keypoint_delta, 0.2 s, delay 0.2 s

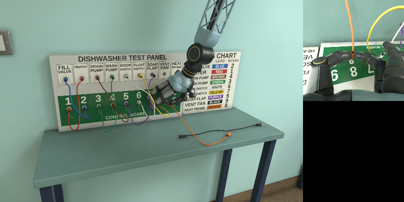R 88 345 928, -40 87 29, -86 -24 -46, 5, tips 0 -17 158, 30 93 177, 0 11 161, -30 92 177. Camera 450, 1 34 94, 100 -3 0

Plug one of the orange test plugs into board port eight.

R499497509493498500501500504t500508495i500501499m500486491r500501499
